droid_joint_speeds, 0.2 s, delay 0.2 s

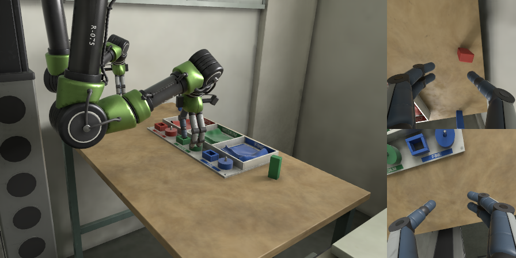R joints 2 -19 130 40 -101 110, 341 -158 137, 0 0 -100, -17 -99 0, 60, tips 0 -39 145, 12 38 147, -12 38 146. L joints 34 -3 113 -21 -76 -145, 405 483 119, 3 -1 -100, 36 93 0, 61, tips 0 39 145, 12 -39 147, -12 -39 146. Torso joints 696. Base. Camera -203 -893 513, 56 75 -35, 81 -59 4

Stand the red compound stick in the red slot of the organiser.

[0.00, 0.00, 0.00, 0.00, 0.00, 0.00, 0.52, 0.000, 0.000, 0.000, 0.000, 0.000, 0.000, 0.000, 0.000, 0.000, 0.00, 0.00, -0.02, 0.00, 0.02, 0.01, 0.52, 0.000, 0.000, 0.000, 0.000, 0.000, 0.000, 0.000, 0.000, 0.000, 0.000, 0.000, 0.000, 0.00]
